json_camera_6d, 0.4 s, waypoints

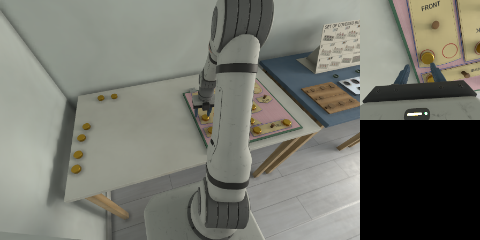R 116 -31 857, 0 62 79, 99 -8 7, 54. Base. Camera 718, 0 -62 -78
{"arm": {"position": [0.116, -0.031, 0.857], "rotation": [-0.109, -0.783, 0.612, 0.994, -0.083, 0.070], "gripper": 0.054}, "base": [0.000, 0.000, 0.000]}

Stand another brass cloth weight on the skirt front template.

{"arm": {"position": [-0.017, 0.017, 0.816], "rotation": [-0.479, -0.709, 0.517, 0.878, -0.372, 0.302], "gripper": 0.054}, "base": [0.000, 0.000, 0.000]}
